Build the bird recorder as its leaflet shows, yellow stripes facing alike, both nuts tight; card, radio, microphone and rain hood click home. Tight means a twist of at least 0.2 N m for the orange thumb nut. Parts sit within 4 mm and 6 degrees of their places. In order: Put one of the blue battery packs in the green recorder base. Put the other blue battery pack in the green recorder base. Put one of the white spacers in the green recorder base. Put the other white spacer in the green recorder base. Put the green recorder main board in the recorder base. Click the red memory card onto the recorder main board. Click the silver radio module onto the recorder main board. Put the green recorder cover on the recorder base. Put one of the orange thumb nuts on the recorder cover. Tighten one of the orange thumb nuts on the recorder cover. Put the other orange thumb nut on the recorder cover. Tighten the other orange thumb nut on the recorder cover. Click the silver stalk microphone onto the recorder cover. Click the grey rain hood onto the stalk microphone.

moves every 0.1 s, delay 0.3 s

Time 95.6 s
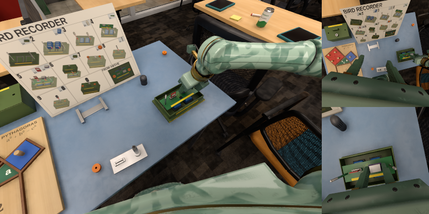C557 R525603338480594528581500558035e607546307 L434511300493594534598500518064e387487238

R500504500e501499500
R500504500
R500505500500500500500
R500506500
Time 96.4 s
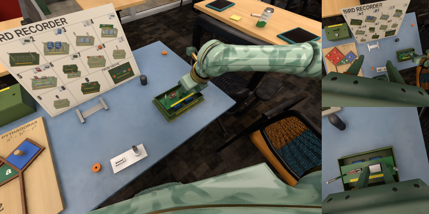C557 R525605339480593529581500558035e606546308 L434511300493594534598500518064e387487239

R500500500
hold
R500500500500500500500
hold
hold
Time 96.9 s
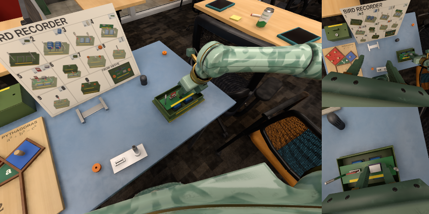C557 R525606338480594528581500558035e606546307 L434511300494594534598500518064e387487238

hold
R500500500500500500510
R500500499500500500509
hold
hold
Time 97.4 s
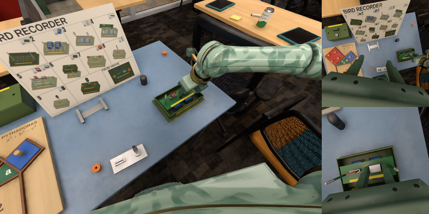C557 R525606338480594529581500558036e607546307 L434511300493594534598500518064e387487238

R500496500 L493499501500497500500
R500488500 L479498505500491500500
R500477500 L465497509500486500500
R500467500500502500500 L455497511500482500500
